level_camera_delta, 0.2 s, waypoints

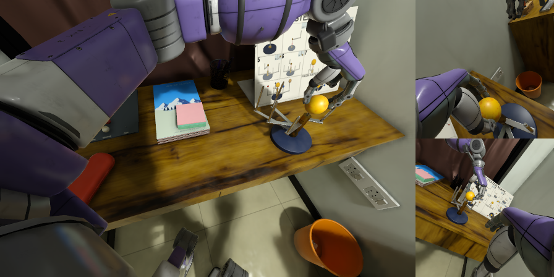R 432 218 2, -2 97 26, -9 -26 96, 96, tips 15 -12 123, 21 106 124, 4 106 125, -13 107 122. L 292 250 296, 0 100 1, -98 0 17, 41, tips 15 -18 124, 24 -75 125, 6 -74 126, -10 -42 56. Base. Head 30 55. Camera 419, 0 82 57, 100 0 0

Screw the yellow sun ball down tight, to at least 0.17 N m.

R500500500 L499500499499544500485t500490498i499506499m500506498r500499500 B500500500
